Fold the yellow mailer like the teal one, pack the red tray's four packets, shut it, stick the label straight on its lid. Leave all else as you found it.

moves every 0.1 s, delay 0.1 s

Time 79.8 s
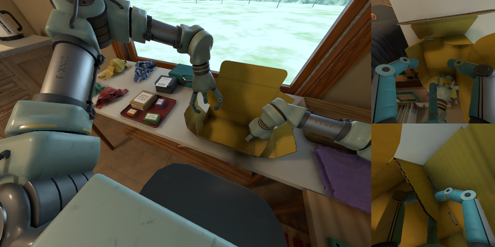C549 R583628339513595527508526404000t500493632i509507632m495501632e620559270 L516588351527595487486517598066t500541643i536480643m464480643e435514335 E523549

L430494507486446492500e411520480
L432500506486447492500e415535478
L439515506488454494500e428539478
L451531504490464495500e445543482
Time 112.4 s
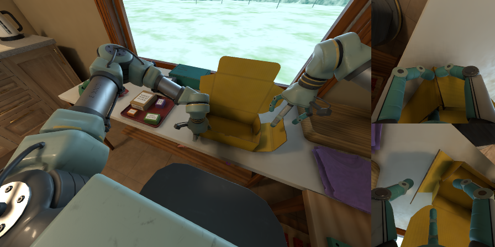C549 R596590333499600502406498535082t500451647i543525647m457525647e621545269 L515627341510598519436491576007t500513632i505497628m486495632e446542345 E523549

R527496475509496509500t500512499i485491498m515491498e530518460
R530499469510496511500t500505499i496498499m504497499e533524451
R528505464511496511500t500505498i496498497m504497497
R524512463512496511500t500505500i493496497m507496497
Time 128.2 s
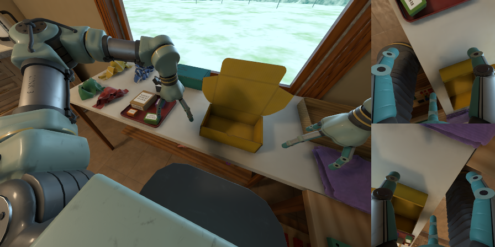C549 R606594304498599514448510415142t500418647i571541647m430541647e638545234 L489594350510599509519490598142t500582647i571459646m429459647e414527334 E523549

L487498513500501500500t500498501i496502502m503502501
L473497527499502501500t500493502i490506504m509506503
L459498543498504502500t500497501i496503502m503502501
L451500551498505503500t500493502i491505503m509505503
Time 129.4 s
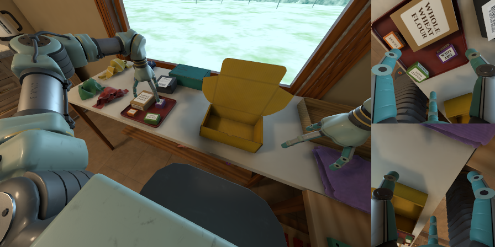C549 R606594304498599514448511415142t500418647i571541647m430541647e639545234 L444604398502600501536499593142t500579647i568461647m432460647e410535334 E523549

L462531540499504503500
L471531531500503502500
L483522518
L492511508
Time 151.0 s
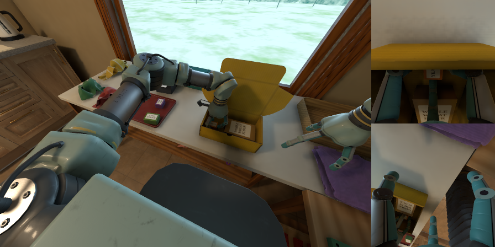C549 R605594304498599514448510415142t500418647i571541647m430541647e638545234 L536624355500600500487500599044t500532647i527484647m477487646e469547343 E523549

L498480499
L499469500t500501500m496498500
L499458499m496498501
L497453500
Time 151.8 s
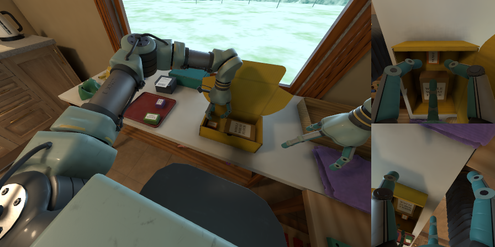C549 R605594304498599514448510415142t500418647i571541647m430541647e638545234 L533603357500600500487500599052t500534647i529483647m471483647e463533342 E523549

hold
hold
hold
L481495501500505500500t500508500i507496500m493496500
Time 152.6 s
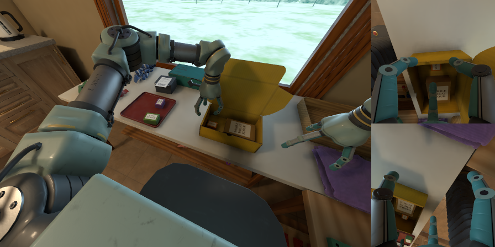C549 R605594304498599514448510415142t500418647i571541647m430541647e638545234 L518600359500600500501500600081t500549647i542476647m459476647e447530342 E523549

L422498509500524500500m498499500
L422502508500524500500e435498486
L422505508500524501500
L423509508500524501500
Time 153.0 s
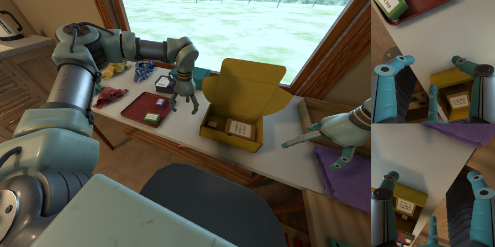C549 R606594304498599514448510415142t500418647i571541647m430541647e638545234 L492600362501600500530499595085t500551647i544475647m456475647e423529338 E523549

L424513509500524501500
L426520508500524500500
L430527507500523500500
L442532506500518500500
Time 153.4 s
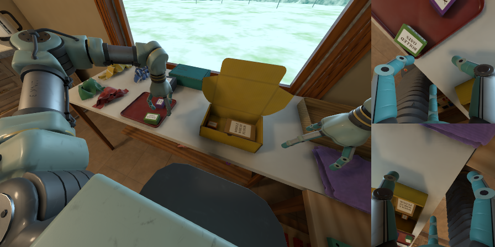C549 R606594304498599514448510415142t500418647i571541647m430541647e639545234 L463607366501600500558499581085t500551647i544475647m456475647e403534330 E523549

L458532504500512501500
L476522502500507501500
hold
hold
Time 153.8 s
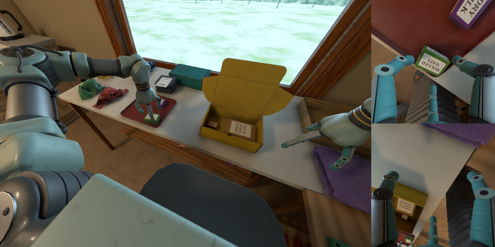C549 R606594304498599513448510415142t500418647i571541647m430541647e639545234 L452616367500600500567500574085t500551647i544475647m456475647e397539326 E523549

hold
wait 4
L501498499
hold
L501499499
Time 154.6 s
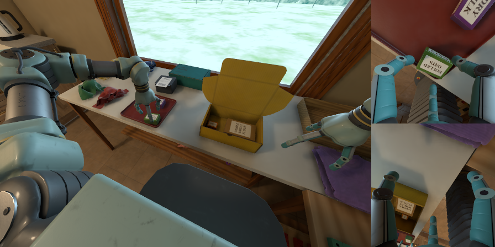C549 R606594304498599513448510415142t500418647i571541647m430541647e639545234 L452616367500600500567500574085t500551647i544475647m456475647e397539327 E523549

hold
hold
hold
L500502498
L500507497
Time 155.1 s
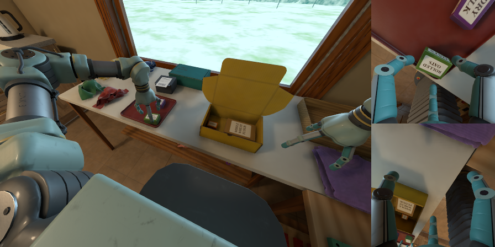C549 R606594304498599514448510415142t500418647i571541647m430541647e639545234 L452616367500600500567500574085t500551647i544475647m456475647e397539327 E523549

L500513498
L499516498
L499515499
L500510499
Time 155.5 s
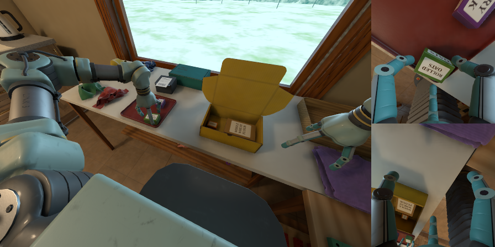C549 R606594304498599513448510415142t500418647i571541647m430541647e639545234 L452621367500600500567500574085t500551647i544475647m456475647e397541327 E523549

L500505499
hold
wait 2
Lt500492500i493504500m507504500
Lt500488500i490506500m510506500
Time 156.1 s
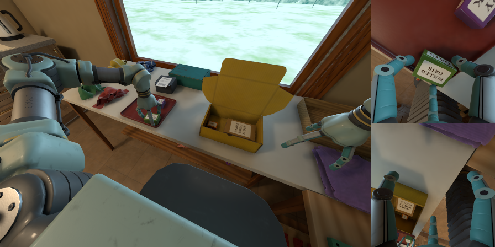C549 R606594304498599514448510415142t500418647i571541647m430541647e639545234 L452623367500600500567500574083t500550647i543475647m457475647e397542328 E523549

L500499499t500488500i490506500m510506500
Lt500489500i489506500m510506500
Lt500496499i495503499m505503499
Lt500493498i491505497m509506497
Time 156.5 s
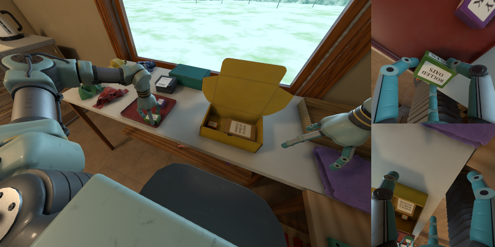C549 R606594304498599513448510415142t500418647i571541647m430541647e639545234 L452623367500600500567500574062t500538647i534480647m466480647e397542328 E523549

Lt500489496i486508495m515509495
Lm513508496
L499492499t500489497i489507497
L499479499m512509496
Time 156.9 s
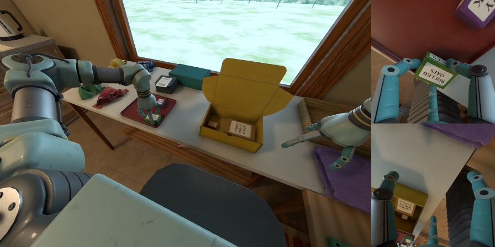C549 R606594304498599513448510415142t500418647i571541647m430541647e639545234 L452623367500600500567500574058t500537646i532482646m468480646e397542328 E523549

L504462498500501500500e502480498
L511445496
L526441493500502500500
L544449490500502500500
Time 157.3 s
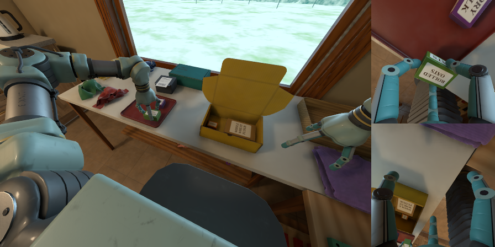C549 R606594304498599513448511415142t500418647i571541647m430541647e639545234 L454610367500600500568500574058t500537646i531482646m468481646e398534327 E523549

L560463487500503500500
L569475485500504500500
L572484483500504500500i490505498m511510497
L574489483500504500500
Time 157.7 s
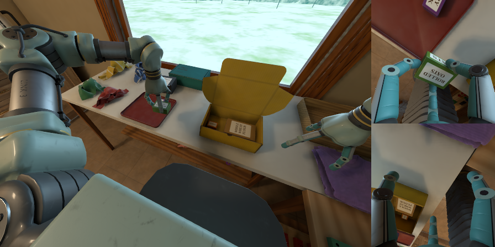C549 R606594304498599513448510415142t500418647i571541647m430541647e639545234 L474598363500600500571500571058t500537646i531482646m468481646e413527334 E523549

L574492483500504500500
L574494483499504500500
L574496483500503500500
L574498483500503499500i492506498m512510496e571497509
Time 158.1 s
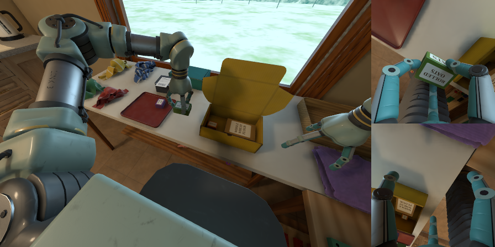C549 R606594304498599513448510415142t500418647i571541647m430541647e638545234 L503595356499600500574501567058t500537646i531482646m467481646e436525340 E523549

L574499483500504499500
L574499484500504499500
L574500483500504499500
L573501484500504499500
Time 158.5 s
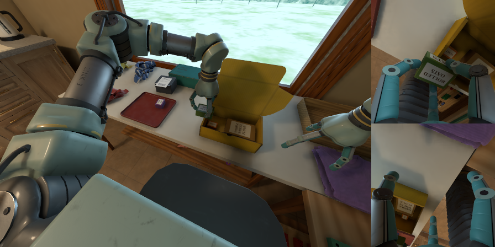C549 R605594304498599514448510415142t500418647i571541647m430541647e638545234 L529595351499600500577501564058t500537646i531482646m467481646e461525340 E523549

L573502483
L573502484501502499500
L570508484501502499500
L566518485
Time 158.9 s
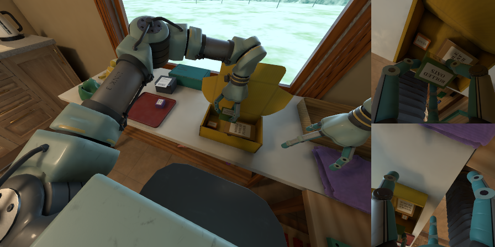C549 R605594304498599514448510415142t500418647i571541647m430541647e638545234 L555597346500600500579500561058t500537646i531482646m467481646e486528334 E523549

L551529488
L530538492
L511537497
L501528499
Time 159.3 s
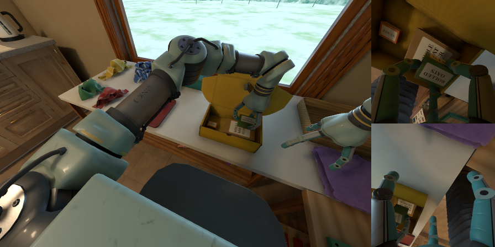C549 R605594304498599514448510415142t500418647i571541647m430541647e637545234 L568609343500600500579500561058t500537646i531482646m467481646e499538329 E523549

L498516500i492506498m512511496
hold
hold
hold
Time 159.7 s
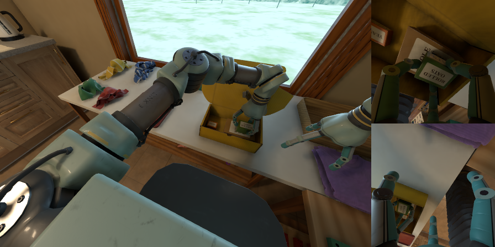C549 R605594304498599514448511415142t500418647i571541647m430541647e638545234 L569613343500600500579500561058t500538646i531482646m467481646e500540329 E523549

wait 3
Li493506498m512511496
L497499499
hold
hold
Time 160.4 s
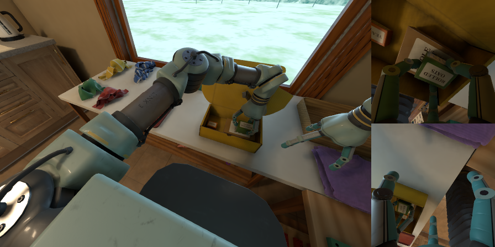C549 R605594304498599514448510415142t500418647i571541647m430541647e638545234 L568613343500600500579500561058t500538646i531482646m467482646e499540330 E523549

hold
L498498499t500492498i495504498m509508497
Lt500497499i498501499m503503499
L498497499t500501500i501500500m499500500
L498496499t500502500i502499500m498499500
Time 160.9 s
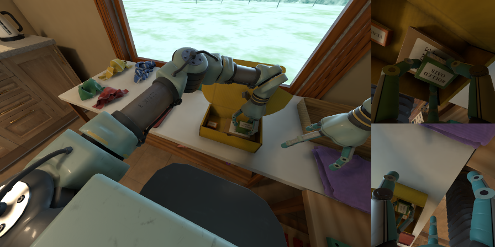C549 R605594304498599514448510415142t500418647i571541647m430541647e638545234 L568613343500600500579500561059t500539646i531482646m467481646e499540330 E523549

L498494499t500503500i503498500m497499500
L499491499t500504500i504498500m497498500
L499485499t500506500i506496500m495497500
L499479499t500504500m497497500
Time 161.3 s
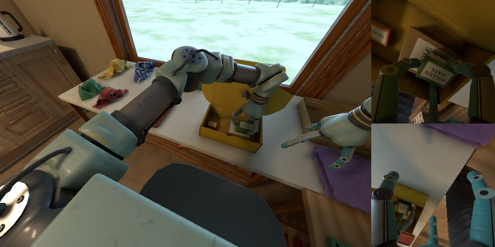C549 R605594304498599514448510415142t500418647i571541647m430541647e638545234 L568611343500600500579500561067t500543646i535480646m463480646e499539330 E523549

L499472499500500500500
L497468500
L489466503
L482469506
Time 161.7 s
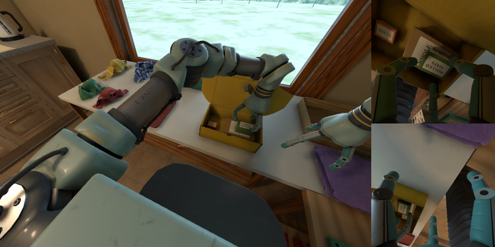C549 R605594304498599514448510415142t500418647i571541647m430541647e638545234 L568602343500600500579500561074t500546646i539478646m461477646e498532329 E523549

L483479505
L489489503
hold
hold
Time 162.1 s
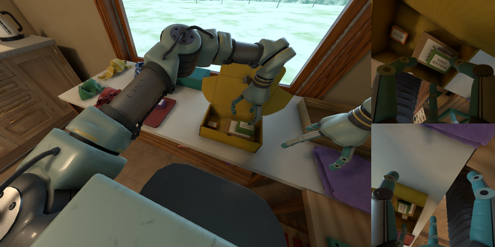C549 R605594304498599514448511415142t500418647i571541647m430541647e638545234 L564596344500600500579500561074t500546646i539478646m461477646e494529330 E523549

hold
L483498507500502500500t500502501i503498501m497499501
L465497516500503500500
L447497526500505500500m498499500
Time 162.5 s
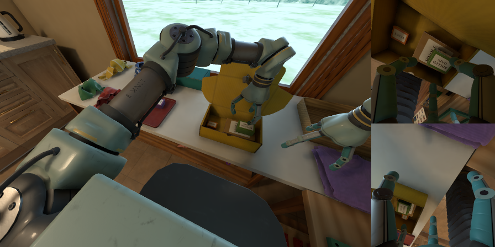C549 R605594304498599514448510415142t500418647i571541647m430541647e638545234 L559595347500600500580500559078t500547647i540476647m459477647e490528332 E523549

L438498531500506500500
L434499534500507500500
L433500534500508500500
L432502534500508500500
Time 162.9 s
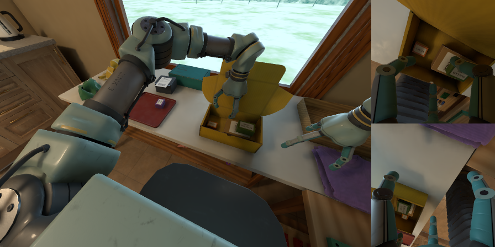C549 R605594304498599514448510415142t500418647i571541647m430541647e638545234 L541595357500600500584500554079t500548647i541476647m459476646e470526339 E523549

L431503534500508500500
L432504534500507500500
L432505534500507500500
L432507533500507500500
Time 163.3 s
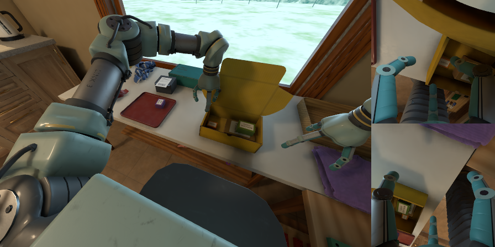C549 R605594304498599514448510415142t500418647i571541647m430541647e638545234 L518597369500600500589499546079t500548647i541476647m459476646e450527341 E523549

L432509533500508501500
L433511533500508501500
L434513533500508501500
L434515533500507500500
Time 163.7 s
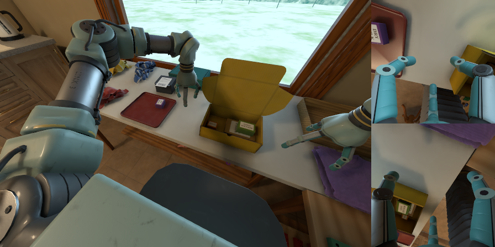C549 R606594304498599514448510415142t500418647i571541647m430541647e638545234 L495600381500600500593500537079t500548647i541476647m459476646e435530341 E523549

L434518533500507500500
L436522532500507500500
L439527530500507500500
L449529525501505500500
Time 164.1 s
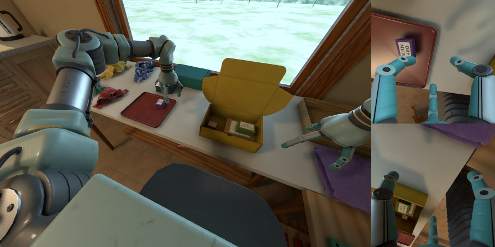C549 R606594304498599514448511415142t500418647i571541647m430541647e639545234 L473607392500600500596500529079t500548647i541476647m459476646e426536340 E523549

L461527519501503500500
L477518511
L489509504
hold
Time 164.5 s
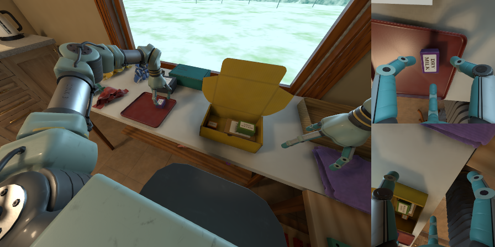C549 R606594304498599513448510415142t500418647i571541647m430541647e639545234 L460616399501600500597499526079t500548647i541476647m459476646e423541340 E523549

hold
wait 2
L501498499
L502498499
hold
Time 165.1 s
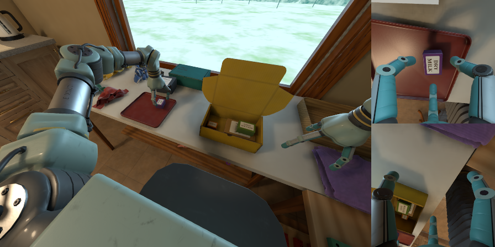C549 R606594304498599514448510415142t500418647i571541647m430541647e639545234 L460617399500600500597500526079t500548647i541476647m459476646e423541340 E523549

hold
hold
hold
L500503497
L500509496
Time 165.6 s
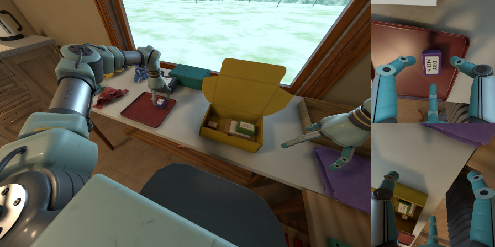C549 R606594304498599514448510415142t500418647i571541647m430541647e639545234 L460616399500600500597500526079t500548647i541476647m459476646e423541340 E523549

L500516497
L500520498
L500518498
L500513499
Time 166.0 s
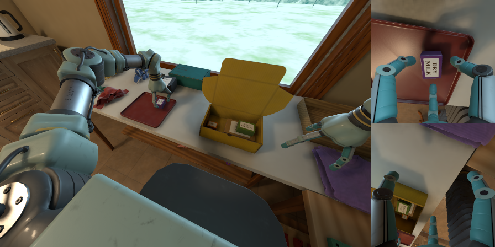C549 R606594304498599514448510415142t500418647i571541647m430541647e639545234 L460622399500600500597500526079t500548647i541476647m459476646e423545341 E523549

L500506499
hold
hold
hold
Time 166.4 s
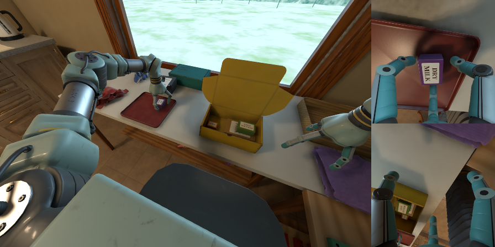C549 R606594304498599514448510415142t500418647i571541647m430541647e639545234 L460625399500600500597500526079t500548647i541476647m459476646e424546341 E523549

L499499498t500491499i493504499m507504500
L499499498500500501500t500488499i490506499m510506500
Lt500488500i490506500m510506500
Lt500488500i490506500m510506500
Lt500493500
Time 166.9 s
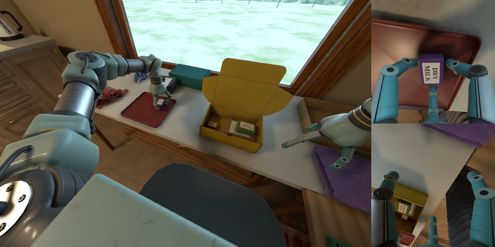C549 R606594304498599514448510415142t500418647i571541647m430541647e639545234 L460625398499600500597500526055t500534647i531482647m469482647e424546341 E523549

Lt500496499i495503499m505503499
Lt500494498i491506497m509505497
Lt500490496i486509495m513508495
hold
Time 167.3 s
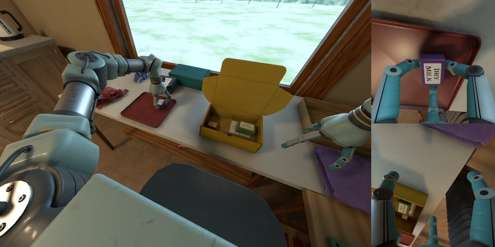C549 R606594304498599513448510415142t500418647i571541647m430541647e639545234 L460625398499600500597501526048t500532646i528483646m473485646e424546341 E523549

Lt500490497m510506497
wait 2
L500486499
L500472499500501500500
L505452496500507500500i489509496
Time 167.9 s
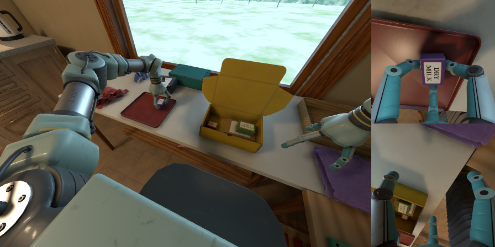C549 R606594304498599513448510415142t500418647i571541647m430541647e639545234 L460623399499600500597500526046t500531646i528483646m474485646e424544341 E523549

L513441491500514500500
L529443483500524500500
L544454475499532500500
L555469468499538500500
